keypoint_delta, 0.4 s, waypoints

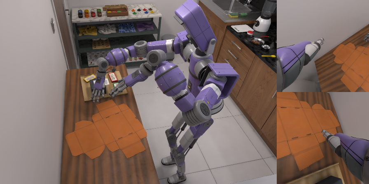R -228 1069 1161, 11 97 23, -41 26 -88, 28, tips 56 104 74, 26 141 101, 4 153 102, -18 145 98. L -10 713 776, 3 100 1, 98 -3 19, 29, tips 56 -104 74, 26 -141 100, 5 -153 102, -17 -145 97. Base. Camera 2030, 2 67 74, 100 -2 0

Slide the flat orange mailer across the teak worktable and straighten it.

R500537500500499506497501498t500500500i500503496m500499500 L500656487516495495524502506t500501501i500497497m500500500r500500500
